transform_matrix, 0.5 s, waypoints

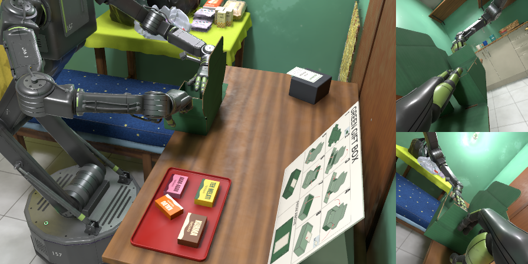R 510 -181 898, 3 39 -92, 8 92 39, 44, tips 15 17 124, 24 76 126, 6 76 125, -10 40 66, -21 39 59. L 502 93 802, 1 -61 -79, -24 77 -59, 30, tips 55 -104 75, 27 -144 97, 5 -154 102, -18 -145 97, -39 -124 84. Base. Camera 872 -1246 1615, -22 79 -57, 96 28 2
right matrix: -0.996 0.083 0.035 0.510 0.090 0.916 0.392 -0.181 0.001 0.393 -0.919 0.898; gripper: 0.044; thumb: 0.015 0.017 0.124; index: 0.024 0.076 0.126; middle: 0.006 0.076 0.125; ring: -0.010 0.040 0.066; little: -0.021 0.039 0.059
left matrix: -0.970 -0.241 0.009 0.502 -0.197 0.770 -0.607 0.093 0.140 -0.591 -0.795 0.802; gripper: 0.030; thumb: 0.055 -0.104 0.075; index: 0.027 -0.144 0.097; middle: 0.005 -0.154 0.102; ring: -0.018 -0.145 0.097; little: -0.039 -0.124 0.084
base: 0.000 0.000 0.000

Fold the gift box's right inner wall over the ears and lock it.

right matrix: -1.000 -0.006 -0.002 0.523 -0.006 0.931 0.366 -0.120 -0.001 0.366 -0.931 0.884; thumb: 0.014 0.017 0.124; index: 0.024 0.077 0.126; middle: 0.006 0.078 0.125; little: -0.022 0.039 0.058
left matrix: -0.965 -0.262 -0.024 0.497 -0.197 0.779 -0.595 0.095 0.175 -0.569 -0.803 0.784; gripper: 0.035; thumb: 0.062 -0.099 0.077; ring: -0.018 -0.145 0.098; little: -0.043 -0.118 0.090
